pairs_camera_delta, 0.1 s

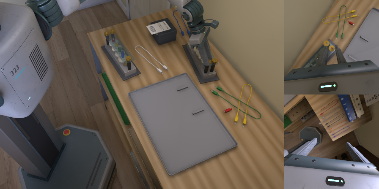R -300 306 480, 2 59 81, -26 78 -57, 128. L 306 -161 1213, 40 69 61, -44 73 -53, 30. Base. Camera 1789, -2 -59 -80

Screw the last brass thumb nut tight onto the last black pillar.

R: position x=+0 y=+0 z=+0 rotation rx=+0.0 ry=+0.0 rz=+0.0 | L: position x=-2 y=-14 z=-20 rotation rx=+0.5 ry=+0.0 rz=+0.0 grip=+40 | base forward=+0 left=+0 turn_left=+0.0
